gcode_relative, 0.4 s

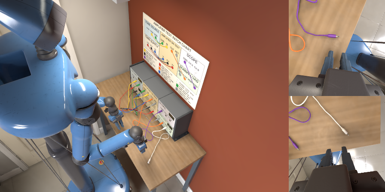R 314 -256 152, 14 -1 -99, -1 -100 1, 26. L 289 6 87, 8 -40 -91, -98 -22 0, 20. Base. Camera 22 -773 1318, 35 57 -74, 85 -52 0

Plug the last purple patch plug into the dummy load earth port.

T1 G91 G1 X-0.1 Y-0.4 Z-0.1
T2 G91 G1 X0.0 Y-0.3 Z0.0
M100 (base) -1.1 -53.5 0.1
